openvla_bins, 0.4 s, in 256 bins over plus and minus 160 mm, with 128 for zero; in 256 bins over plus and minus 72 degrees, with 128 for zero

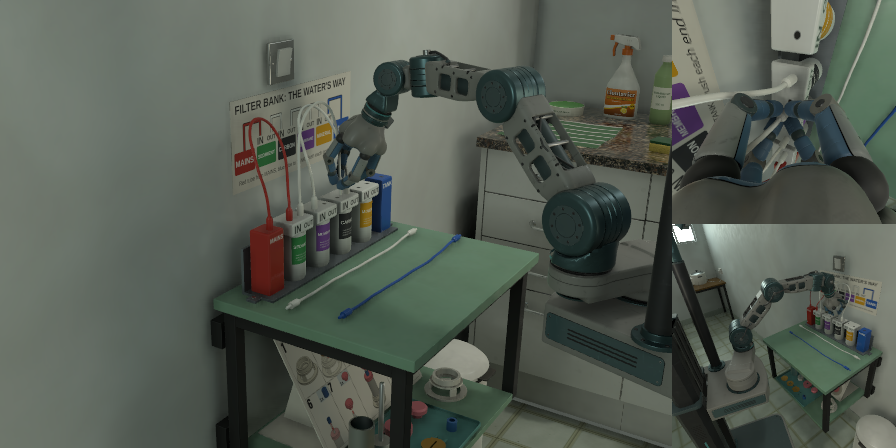R 11 -98 1838, -42 77 48, 21 59 -78, 8, tips 0 -15 156, 14 0 156, 0 12 157, -14 0 157. Camera 719, 1 -94 -34

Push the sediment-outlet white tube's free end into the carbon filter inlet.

126 137 133 128 128 128 0 128 128 128 128 128 128 128 128 128 128 128 128
